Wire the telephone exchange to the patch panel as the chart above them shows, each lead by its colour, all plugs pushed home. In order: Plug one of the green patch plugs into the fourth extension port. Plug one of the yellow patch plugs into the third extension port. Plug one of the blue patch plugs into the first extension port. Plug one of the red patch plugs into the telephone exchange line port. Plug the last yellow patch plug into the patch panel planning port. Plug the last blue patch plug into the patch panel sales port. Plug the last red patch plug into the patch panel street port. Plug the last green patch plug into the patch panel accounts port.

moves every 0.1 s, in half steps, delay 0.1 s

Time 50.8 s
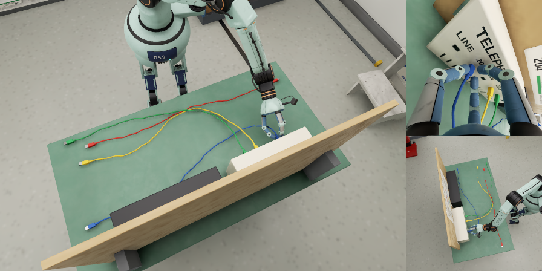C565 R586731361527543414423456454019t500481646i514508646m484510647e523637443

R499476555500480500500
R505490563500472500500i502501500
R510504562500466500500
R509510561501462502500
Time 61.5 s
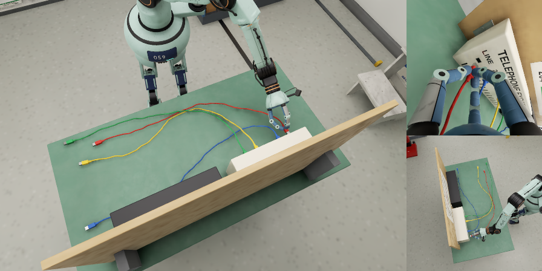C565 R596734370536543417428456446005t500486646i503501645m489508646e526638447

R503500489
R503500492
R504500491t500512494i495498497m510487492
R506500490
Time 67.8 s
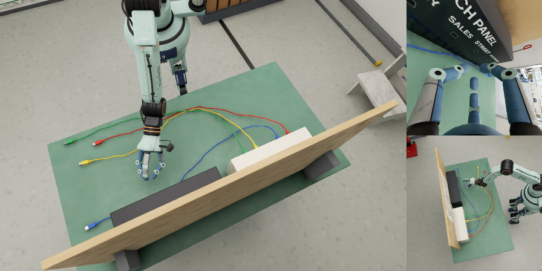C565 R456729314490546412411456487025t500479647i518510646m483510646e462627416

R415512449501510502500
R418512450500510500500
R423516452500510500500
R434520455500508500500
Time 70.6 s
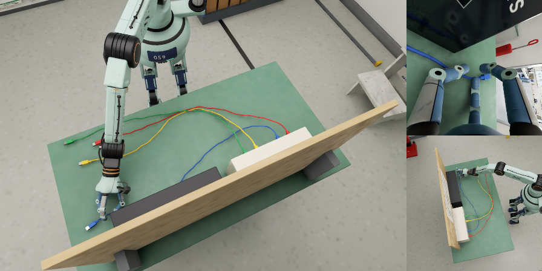C565 R420750284491546412412456486023t500480646i518510646m485511646e441666404

R481506537m494498502
R481506537t500498501m493498502
R481506537
R481506537m492498502
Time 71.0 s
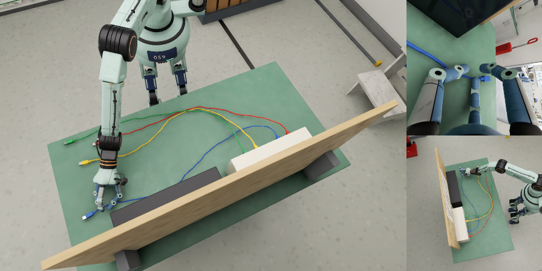C565 R417750292491546412412456486023t500480647i518510646m485511646e438659406

R483506536m492498502
R485506532m491498502
R489506526
R492506515m490498502
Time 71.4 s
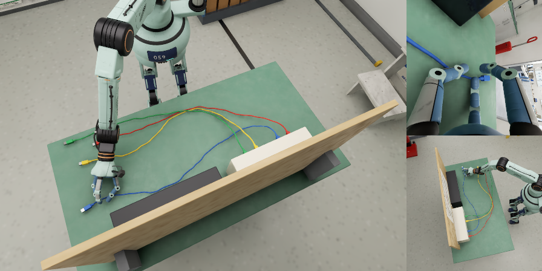C565 R414750299491546412412455486024t500479647i518510646m485511646e436654407

R495506507
Rm490498502
Rm489498502
R497504504
R497488504
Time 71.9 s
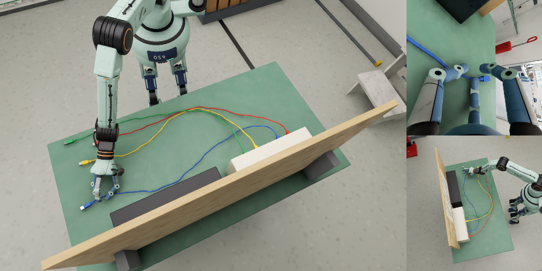C565 R413750300491546412412455486024t500479647i518510646m484510646e436653407

R498470505502502499500t500500499m489498502
R500464518500510500500t500501499m492499502
R501466533500522500500t500501500m502501500
R502472544500528500500m507502499
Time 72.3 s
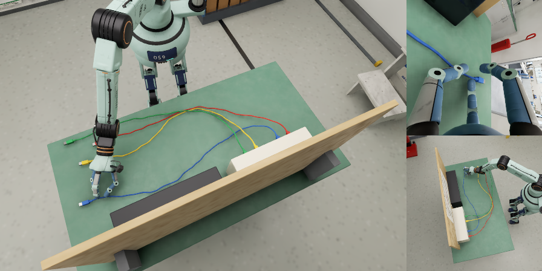C565 R413744303486547413411456490030t500479646i518510646m473508648e437647409

R504476547500532500500m508502498
R502478551501536502500
R502476553501536502500
R503476550500536500500m501500500
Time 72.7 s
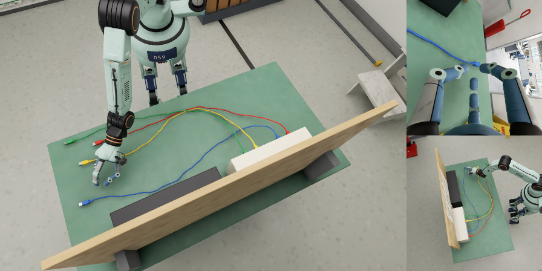C565 R413738314466547419411456512025t500479647i518510646m481510646e444637411

R502478551500536500500
R502478551501536502500
R503476550501536502500
R502478553501538502500
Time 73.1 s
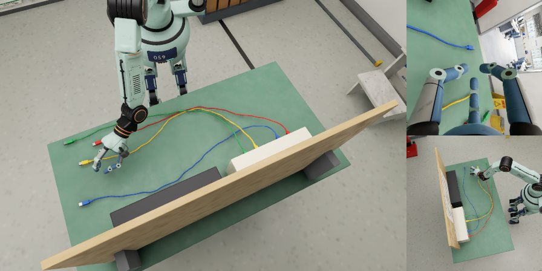C565 R413733325446547430417456534025t500479647i518510646m482510647e452630414

R502478553501538502500
R502476548500536500500
R501478546500532500500
R501482542503530501500
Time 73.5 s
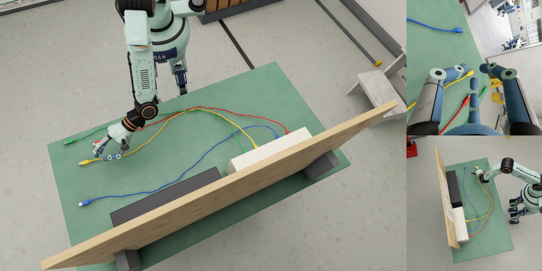C565 R414728336430547446429456555025t500479647i518510646m482510647e458626417

R503484537503528501500
R502486530500524500500
R499488525500518500500
R498490519500514500500
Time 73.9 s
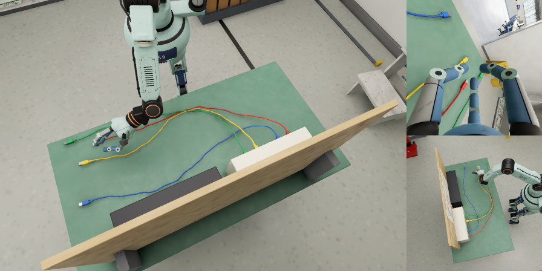C565 R414725344421547460440456567025t500479647i518510646m482510647e462623418

R500494513501512502500
R502496508
R501498502500502500500
hold
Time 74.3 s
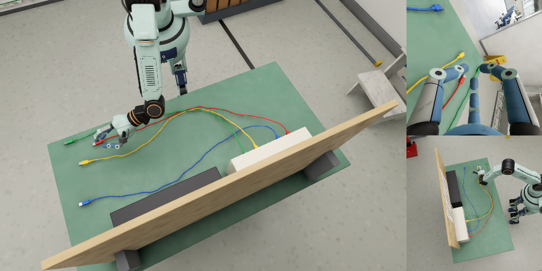C565 R414723347419547466445455570025t500479647i518510646m482510647e463623419

hold
R492514493500502500500
R484528486500506500500
R477540481500508500500
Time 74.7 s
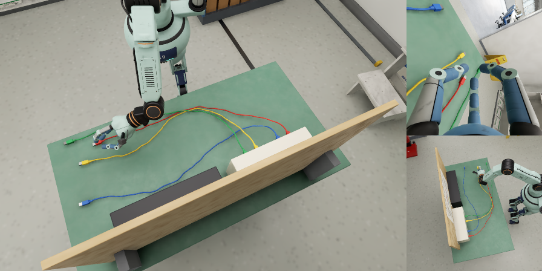C565 R413725346418547467446456571025t500479647i518510646m482510647e463624418

R473546478500510500500
R473548478500510500500
R476544479498508501500
R478538484498506501500
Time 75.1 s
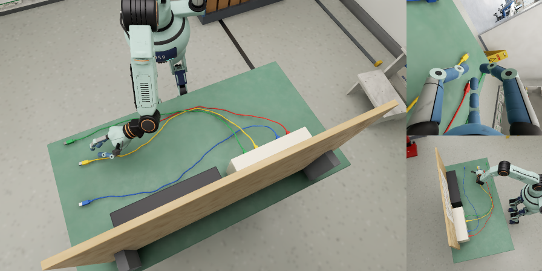C565 R407735342416547473451455575025t500479647i518510646m482510647e460635412

R481534489500504500500
R486528491
R490520494
R495510498
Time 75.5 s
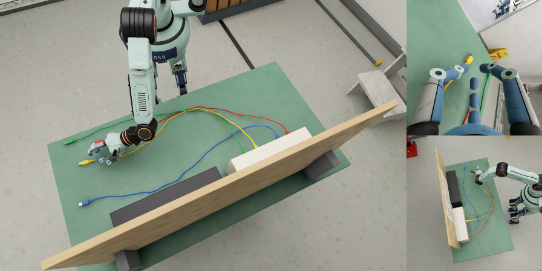C565 R403742340415547475453455576025t500479647i518510646m482510647e458643408

hold
hold
R500500500
R497502499
R488506495
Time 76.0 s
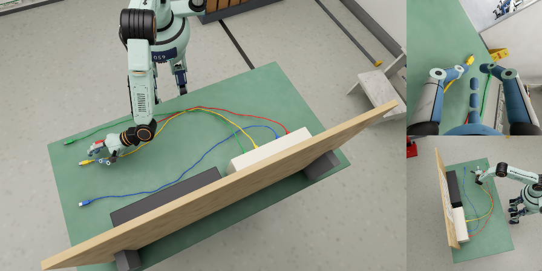C565 R403743339415547475453456576025t500479647i518510646m482510647e458644408

R477510490
R471512488
R470512486499500498500
R474514489
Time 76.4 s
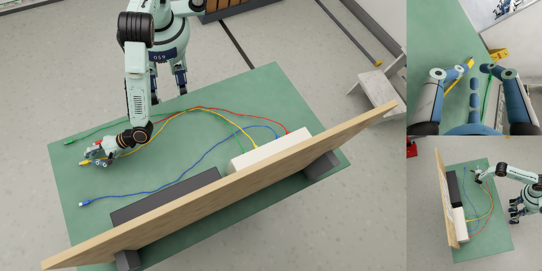C565 R398745338415547475453455576025t500479647i518510646m482510647e455647407

R479516490
R485516492
R488516495
R493514499
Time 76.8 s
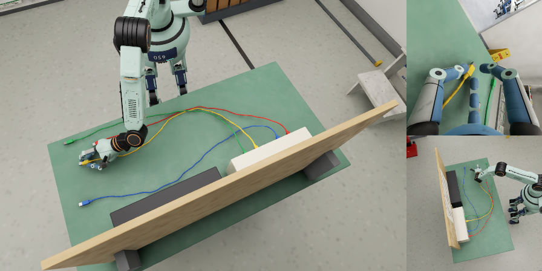C565 R393748336415547475453456577025t500479647i518510646m482510647e452651406

R495510498
hold
hold
Rt500505500i496498500m504497500
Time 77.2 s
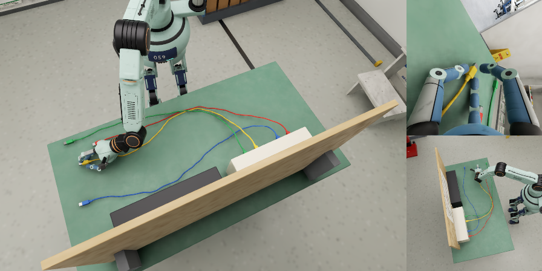C565 R392750335415547475453456577024t500480647i518510646m483511646e451653405

hold
Rt500505500i496498500m504497500
Rt500505500i496498500m504497500
Rt500500499i496498500m500499500
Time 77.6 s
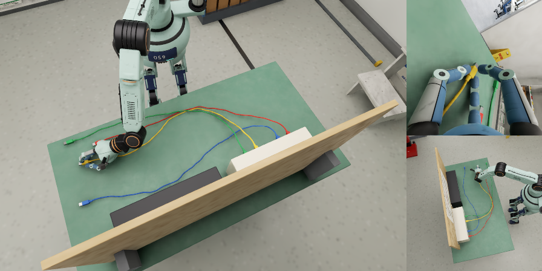C565 R392750335415547475453456577016t500485647i514508646m486509647e451653405

Rt500499499i496498500
Ri496497500m499499499
Ri496497500
Ri496497500
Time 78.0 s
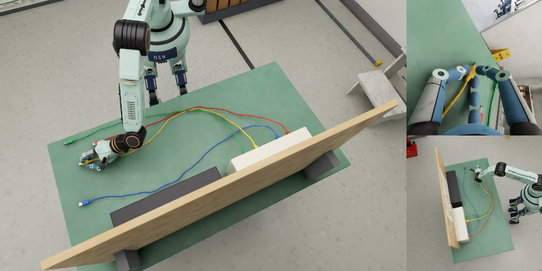C565 R392750335415547475453456577013t500484646i509505647m486509647e451653405

Ri495497500
Rt500501500i498499499m502498499
Rt500503499i497499497m504497498
hold
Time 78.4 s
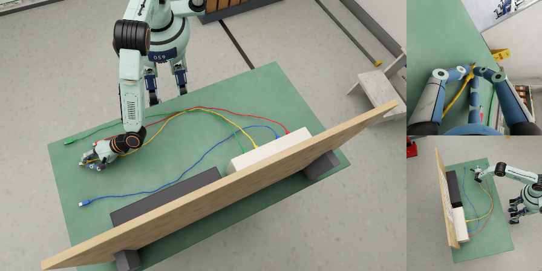C565 R392750335415547475453456577009t500484647i505503646m486509646e451653405

R500496500t500504499i498499499
R500490500m503497499
R500482500
R500478500
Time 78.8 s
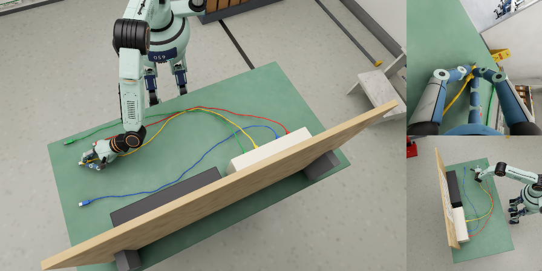C565 R392749335415547475453456577007t500485647i504502645m487509646e451652406

R500476500t500503498i498499499m504496498
R500478500
R500486500
hold
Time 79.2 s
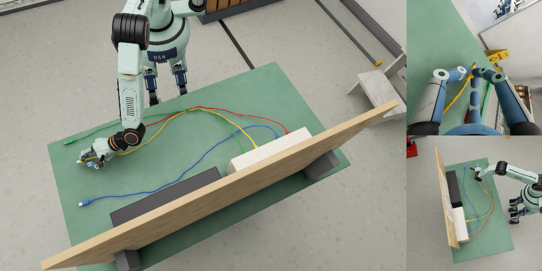C565 R392744335415547475453456577007t500485646i503502645m487509646e451648407

hold
R502480499t500505498i497498498m505495497
R505460497500498500500t500508497i493496495m510492495
R520454490500490500500t500511495i490494492m513491492
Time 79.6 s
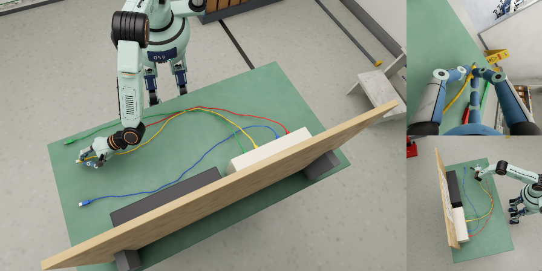C565 R392741335415547475453456577006t500485646i503502645m488508646e452646407

R536458482500480500500i490494493
R547466473500472500500
R554476470500466500500m512491493
R558482468498466501500
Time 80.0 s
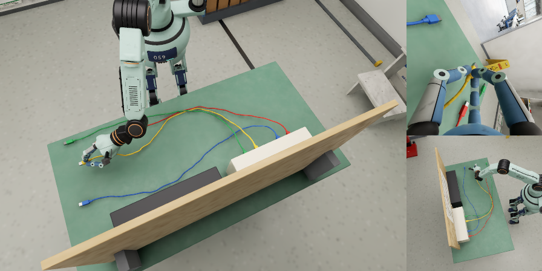C565 R401732330421547461441456567004t500486646i502501644m488508646e454637410

R560484467498464501500
R558484468500464500500
R559484470499464498500t500512494m513490492
R562484472499464498500t500513493i489494492m514489490
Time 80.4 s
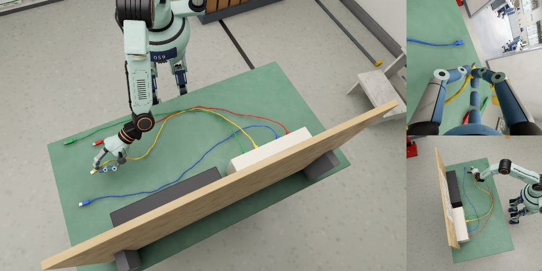C565 R414729322434546441425456549004t500486646i502501644m488508646e457632413

R563488479500464500500t500515492i487493490m516487488
R567490486500464500500i486492490m517487488
R570494491499464498500i487492490
R572496496497464499500
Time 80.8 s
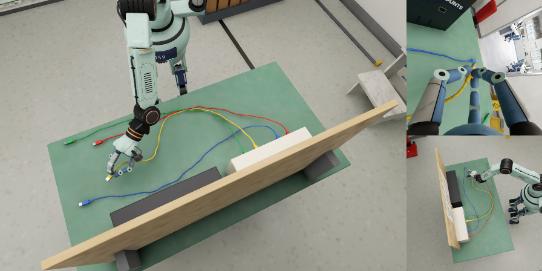C565 R429726317452546425414456528004t500486646i501501643m488508646e459628415

R574498504498464501500
R577502510500464500500
R580502515499464498500
R582504523499464498500
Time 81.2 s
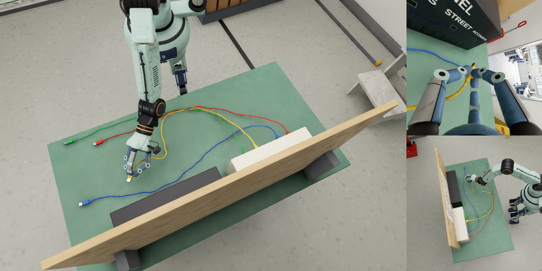C565 R446726317474546415410456504004t500486646i501501643m488508646e462624417

R586508528500462500500
R586512532500464500500
R589514537499464498500
R591514541497464499500
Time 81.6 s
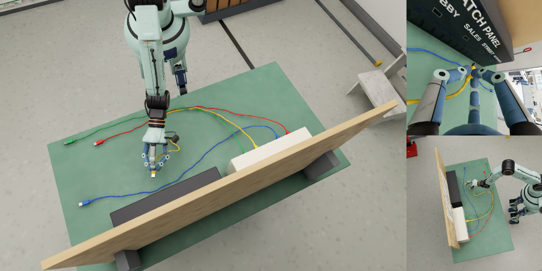C565 R467728323497545411412456480004t500486646i501501643m488508646e465622419

R588512540498466501500
R587514538500466500500t500515492m516486489
R584514536499468498500
R573512528499472498500
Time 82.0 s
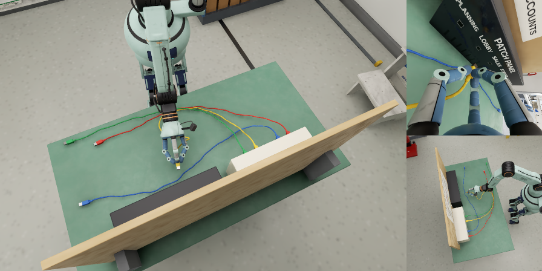C565 R487731332520545413420456459004t500486646i501501643m488507646e469622420

R565510516500474500500
R553510498500482500500
R539508484500488500500
R527506477t500511495i494496496m511489493
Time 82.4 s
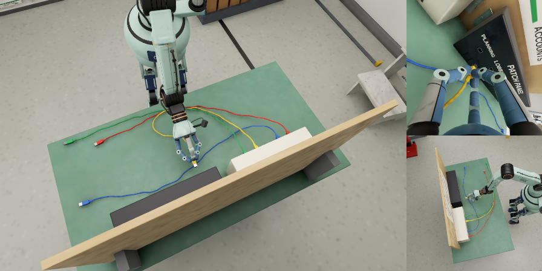C565 R501734333533545417428456447004t500486646i501501643m488507646e473625419

R516504478
hold
R501500497
hold
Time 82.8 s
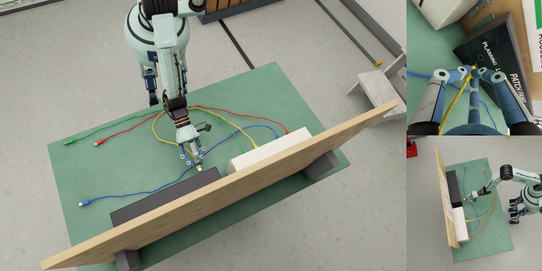C565 R504734330535545418429456446004t500485646i501501644m488508646e474627418

hold
R503498492499498498500
R506496486
R507496483499498498500
R508496485
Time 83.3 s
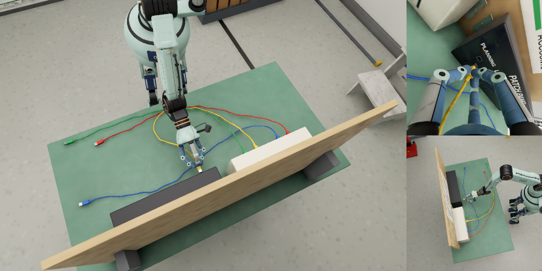C565 R504734328536544418429456445004t500485646i501501644m488507646e474628417

R507498487499500498500
R505498488
R505500488
R504500491
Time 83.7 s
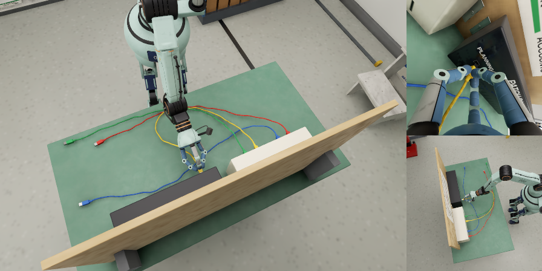C565 R506733325537543418429456445004t500485646i501501644m488507646e474629417

R504500491
R504500491
R504500494t499513493i493495495m512488491
Rt499514493i491494494m514487490
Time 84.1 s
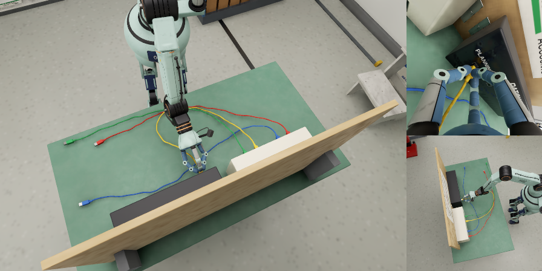C565 R507733323537543418429456445004t500485646i501501643m488507646e474630416

Rt499516491i489493492m516486488
Rt499516491m517486488
R502500495t499519489i486491489m520484485
R505502488t499521488i483489486m523482482
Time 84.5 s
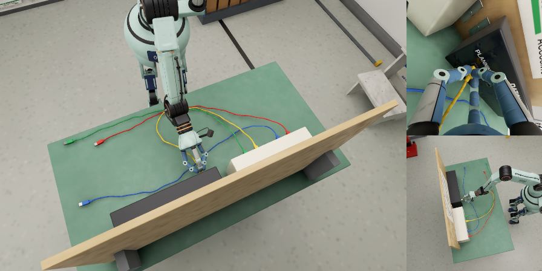C565 R507733323537543418429456445004t500486646i501500643m488507646e474630416

R507502483t499521487i483489485m523482481
R509504482t499521487
R510504479t499522487
R509506482
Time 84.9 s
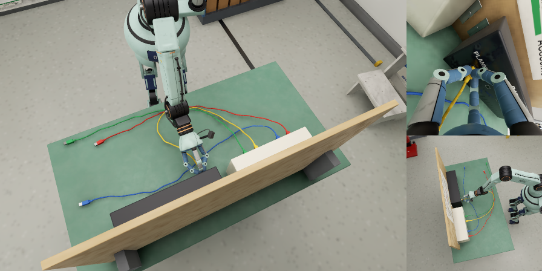C565 R507733322537543418429456445003t500486645i500500643m488507646e475631416

hold
R502504495t500520488i481489483m526486481
R500502500
R498502501
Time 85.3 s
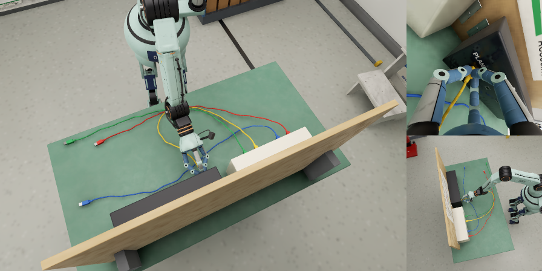C565 R508733321537543418429456445003t500486645i501500643m488507645e475631416

R498502501i480488483m525484482
hold
Rt500515493i486492489m518487488
Rm518487487
Rt500517491i483490486m521485485
Rt500520488i481489483m523484482
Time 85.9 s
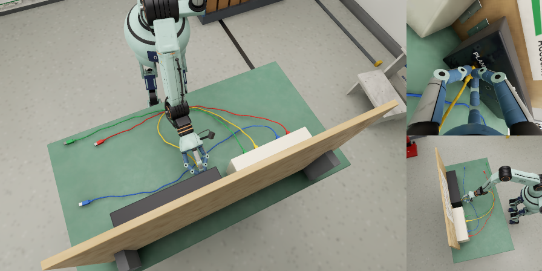C565 R508733321537543418429456445003t500486646i501500643m489508646e475631416

Rt500510495i490494492m512491492
Rt500499500i500500501m500500501
Rt500498500i502501500m498501500
R500500500t500496500i504502500m497502500
R500500500t500497500i504502500m497502500
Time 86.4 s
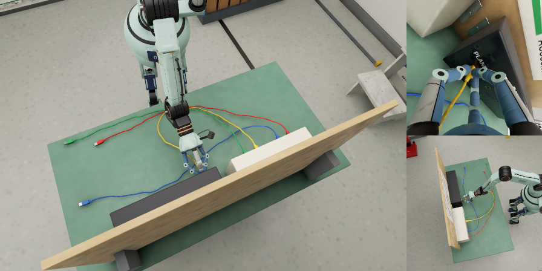C565 R507733321537543418429457445007t500483646i502501644m487509646e475631416

Ri503502500m497501500
Rt500500501i508505501m499500500
Rt500501500i509506502
R498490505t500501500i509505503
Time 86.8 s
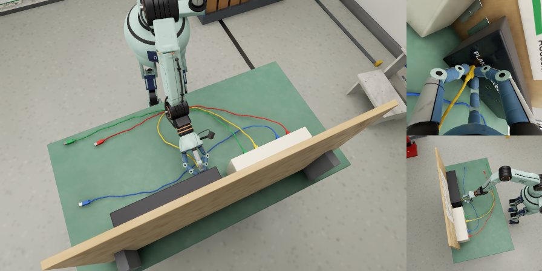C565 R507733321537543418429456445015t500481647i508505644m484510646e475631416

R493476517t500499500i506503502m499500500
R479468520500504500500t500497500i505503501m498501500
R460470514500512500500
R443480502500522500500
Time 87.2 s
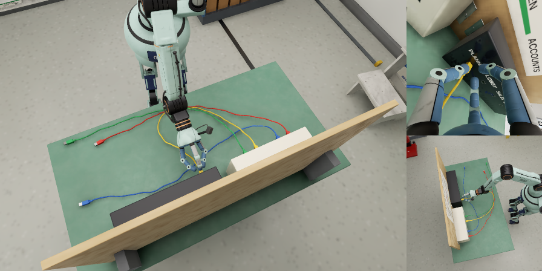C565 R504728325535543417427456447023t500480647i516509646m483510646e474626418

R432494490501530502500
R426504482503536501500m499500500
R425506480502538499500
R425506480500538500500
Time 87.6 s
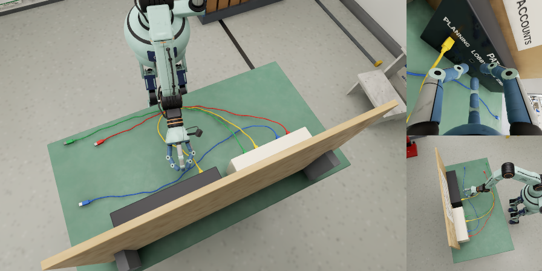C565 R488727323515544412417457464026t500479647i518510646m482511646e471623420

R422506479501538502500
R424506479501536502500
R424508479501536502500
R424508479501538502500
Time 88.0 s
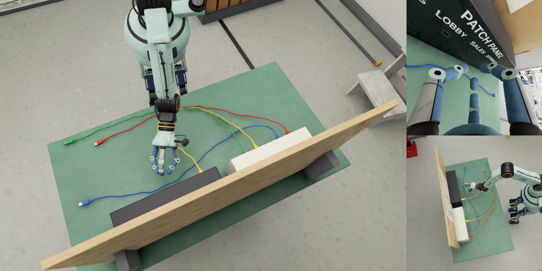C565 R470728319491545411411457488026t500479647i518510646m482511646e470625419

R424508479502538499500
R424508479502538499500
R423508477501538502500
R423508477501538502500
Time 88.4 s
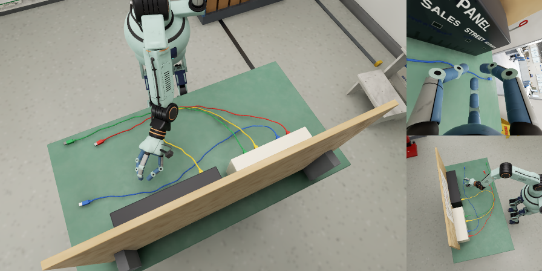C565 R453730315467546417410457513026t500479647i518510646m482511646e468629416

R424508479501538502500
R423508477501538502500
R423510477500536500500
R424510479502536499500
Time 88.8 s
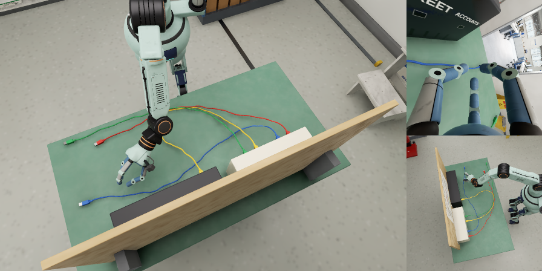C565 R435732310445546430418457537026t500479647i518510646m482511646e465636412

R425508478503536501500
R431512479501532502500
R436518481500528500500
R445524481500522500500
